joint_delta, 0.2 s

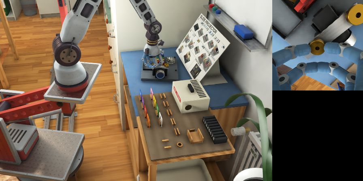R joints -30 28 122 1 29 64, 676 230 90, 1 1 -100, 82 -57 0, 20, tips 17 -18 131, 18 18 131, -18 5 130, -18 -5 129. Torso joints 412. Base. Camera 821 -1080 924, -14 78 -61, 99 17 -1

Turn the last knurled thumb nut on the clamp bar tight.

R498501501504502589485t501521486i500468477m500473477r500527477 B500500500
